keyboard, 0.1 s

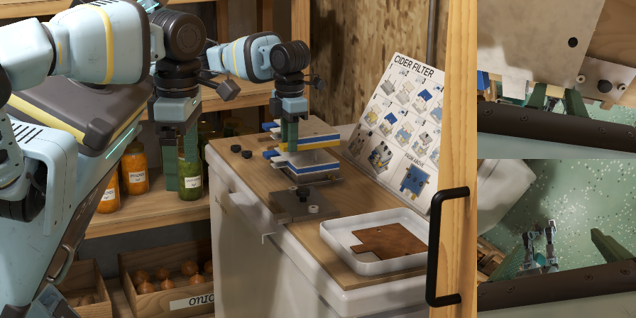R -100 446 1144, 0 100 0, -17 0 -99, 110. L 100 631 1756, -2 100 1, 32 1 -95, 29. Base. Camera 748, -1 35 94, 100 3 0

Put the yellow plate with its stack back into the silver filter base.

L> f2 x29
